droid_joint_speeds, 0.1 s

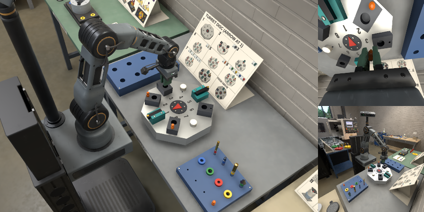R joints -6 10 119 -1 51 7, 432 40 183, 0 -1 -100, 1 100 -1, 12. Torso joints 527. Base. Camera -91 -718 1153, 34 52 -78, 85 -52 2

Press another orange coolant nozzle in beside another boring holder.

[-0.36, 0.34, -0.18, 0.00, -0.16, 0.36, 1.00, 0.000, 0.000, 0.000, 0.00]
